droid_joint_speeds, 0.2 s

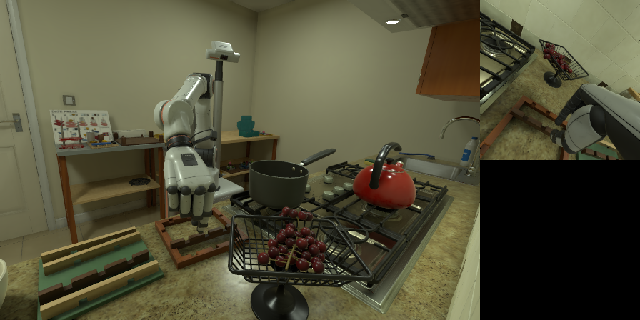R joints 42 12 98 17 48 -61, 576 -347 984, 1 0 -100, 98 -19 1, 4, tips 22 48 177, 23 82 179, 9 64 89, -15 61 79, -31 60 72. Torso joints 417. Base. Camera 1023 -616 1296, -72 64 -26, 65 76 6

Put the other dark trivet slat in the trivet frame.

[0.29, 0.33, -0.56, -0.01, 0.46, -0.49, 0.95, 0.002, 0.008, 0.000, 0.000, 0.000, 0.000, 0.000, -0.010, 0.037, -0.002, -0.010, 0.027, 0.005, -0.013, 0.023, 0.000, 0.000, 0.000, 0.00]
